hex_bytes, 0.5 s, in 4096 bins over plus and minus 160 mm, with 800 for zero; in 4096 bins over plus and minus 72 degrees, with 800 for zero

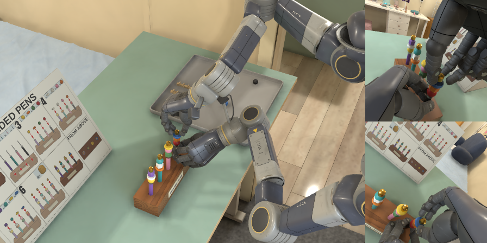R -17 954 943, 1 100 0, -91 1 41, 15, tips 14 31 125, 24 60 126, 6 61 125, -10 41 61, -21 41 55. L -17 1025 943, -69 58 44, 53 0 85, 5, tips 15 -37 124, 22 -55 125, 4 -58 125, -12 -52 122, -27 -53 109. Base. Camera 1111, 0 70 72, 100 0 0

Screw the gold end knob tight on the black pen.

7FF7F57FB8017EF2BED4F80C81280C8008158008008008008037FB8307FB801819800800800800800800FFF800800800800800800800800800800800800800800800800800800
